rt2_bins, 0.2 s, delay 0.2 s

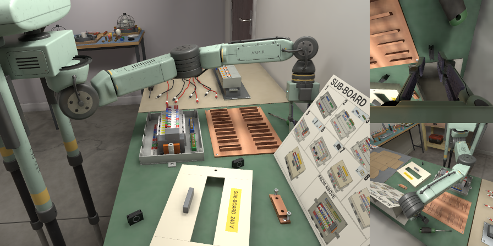R 892 -19 62, -4 -21 -98, 98 -17 0, 29. Base. Camera 546 -808 527, -1 88 -47, 100 -3 -6

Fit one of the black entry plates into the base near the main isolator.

0 128 128 124 128 128 135 194 128 128 128
